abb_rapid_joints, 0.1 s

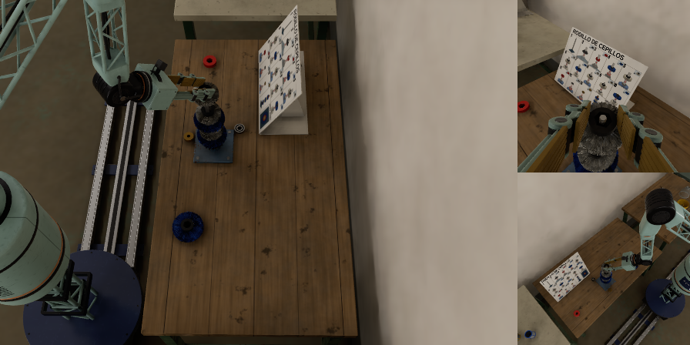R joints 48 50 143 5 -63 1, 503 -558 374, 47 -62 -63, -80 -60 0, 44. Torso joints 341. Base. Camera -522 -760 1712, 47 1 -88, 1 -100 -1
MoveAbsJ [47.7,49.7,142.5,4.8,-63.3,1.4], vmax, fine, tool0;
g_MoveTo 44.4;
Set_torso [341.1];
Set_base [0.0,0.0,0.0];

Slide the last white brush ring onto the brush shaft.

MoveAbsJ [47.7,51.3,142.2,4.7,-64.5,1.6], vmax, fine, tool0;
g_MoveTo 34.6;
